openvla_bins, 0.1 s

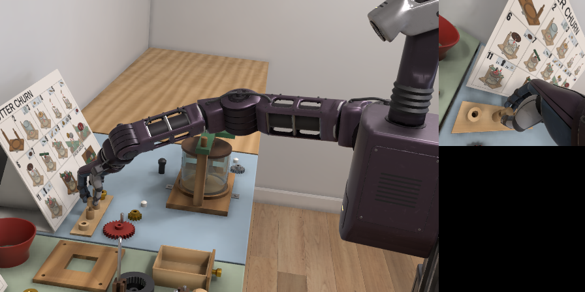R -306 125 1328, -10 91 40, -81 -31 50, 13, tips 13 24 105, 20 49 106, 5 49 106, -8 34 56, -18 33 50. Base. Camera 710, 10 -92 -38

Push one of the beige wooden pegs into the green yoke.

128 128 128 128 128 128 0 128 133 126 128 126 127 128 126 126 128 128 127 128 128 127 128 128 128
